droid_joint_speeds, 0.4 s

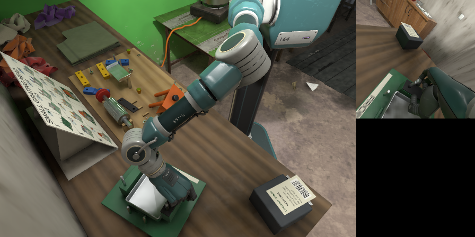R joints 100 13 127 68 92 83 45, 544 -427 859, -1 -1 -100, 57 82 -1, 13, tips 17 27 107, 17 66 108, 6 45 63, -10 42 56, -22 42 51. Torso joints 666. Base. Camera 838 -437 1556, -64 4 -77, 8 100 -2

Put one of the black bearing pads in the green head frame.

[-0.02, 0.01, 0.01, -0.01, 0.01, -0.01, 0.00, 1.00, 0.000, 0.000, 0.000, 0.000, 0.000, 0.000, 0.000, 0.000, 0.000, 0.000, 0.000, 0.000, 0.000, 0.000, 0.000, 0.000, 0.000, 0.000, 0.000]
